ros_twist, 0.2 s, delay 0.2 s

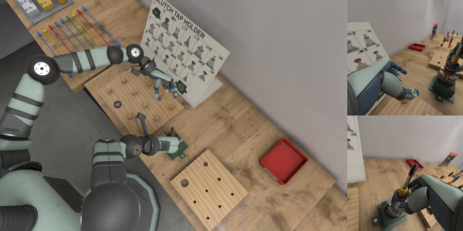R 469 -105 136, 42 21 -88, 45 -89 0, 21, tips 13 16 104, 12 63 105, 5 37 52, -8 36 46. L 582 16 137, -48 -53 -70, -73 68 0, 31, tips 13 -9 104, 13 -70 105, 6 -36 62, -8 -34 56. Base. Camera 325 -253 847, 28 26 -93, 63 -77 -3

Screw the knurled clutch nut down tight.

right_twist: {linear: {x: 0.005, y: -0.005, z: 0.005}, angular: {x: -0.03, y: -0.03, z: 1.49}}
right_gripper: {position: 0.025}
right_thumb: {thumb_x: 0.000, thumb_y: 0.000, thumb_z: 0.000}
right_index: {index_x: 0.000, index_y: 0.000, index_z: 0.000}
right_middle: {middle_x: 0.000, middle_y: -0.005, middle_z: 0.020}
right_ring: {ring_x: 0.000, ring_y: -0.005, ring_z: 0.020}
left_twist: {linear: {x: 0.001, y: -0.002, z: -0.001}, angular: {x: 0.00, y: 0.00, z: 0.00}}
left_gripper: {position: 0.031}
left_thumb: {thumb_x: 0.000, thumb_y: 0.000, thumb_z: 0.000}
left_index: {index_x: 0.000, index_y: 0.000, index_z: 0.000}
left_middle: {middle_x: 0.000, middle_y: 0.000, middle_z: 0.000}
left_ring: {ring_x: 0.000, ring_y: 0.000, ring_z: 0.000}
cmd_vel: {linear: {x: 0.000, y: 0.000}, angular: {z: 0.00}}
